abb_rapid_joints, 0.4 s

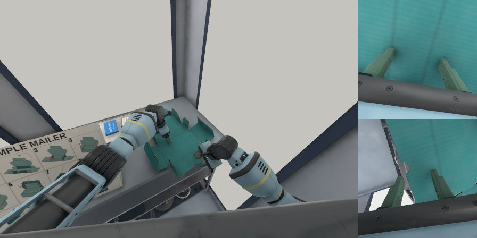R joints 24 26 -32 110 37 -82 -77, 422 -139 14, 30 34 -89, 83 37 42, 50. L joints 64 -7 -38 36 34 -80 -35, 587 34 16, 9 -16 -98, -88 -47 0, 86. Torso joints 518. Base. Head -5 42. Camera 89 -7 600, 74 -6 -67, -9 -100 0
T_ROB_R: MoveAbsJ [24.3,26.1,-31.8,109.5,37.1,-81.8,-77.2], vmax, fine, tool0;
T_ROB_R: g_MoveTo 50.3;
T_ROB_L: MoveAbsJ [64.4,-6.7,-38.5,36.3,34.2,-80.4,-35.1], vmax, fine, tool0;
T_ROB_L: g_MoveTo 85.8;
Set_torso [518.4];
Set_base [0.0,0.0,0.0];
Set_head [-4.9,42.0];

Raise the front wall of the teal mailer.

T_ROB_R: MoveAbsJ [31.4,23.5,-32.4,107.5,39.1,-88.5,-75.6], vmax, fine, tool0;
T_ROB_L: MoveAbsJ [64.2,-6.9,-38.9,35.3,33.5,-78.5,-34.9], vmax, fine, tool0;
T_ROB_L: g_MoveTo 86.3;
Set_torso [516.5];
Set_base [0.2,-0.2,0.0];
